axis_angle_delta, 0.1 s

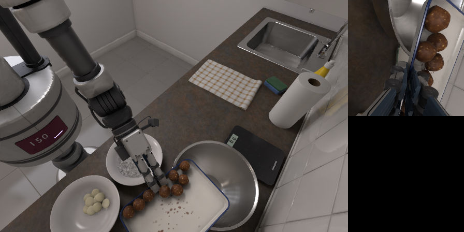R 579 121 157, 74 -15 -65, 64 -14 76, 6. Camera 686 27 663, -34 48 -81, 78 62 4

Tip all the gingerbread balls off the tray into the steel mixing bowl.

position: -0.1 0.0 0.5; rotation: -0.98 0.14 -0.16 3.0; gripper: 0.0
